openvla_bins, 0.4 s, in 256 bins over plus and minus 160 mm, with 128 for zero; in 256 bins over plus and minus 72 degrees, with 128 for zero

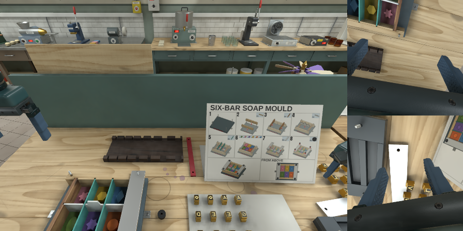R 496 202 503, 0 81 58, -40 -54 75, 57. L -371 47 409, 0 80 59, -100 0 0, 110. Base. Head 0 36. Camera 594, 0 -81 -59

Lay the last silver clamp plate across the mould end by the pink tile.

207 131 133 128 143 139 132 128 128 128 128 128 128 255 128 128 128 128 128
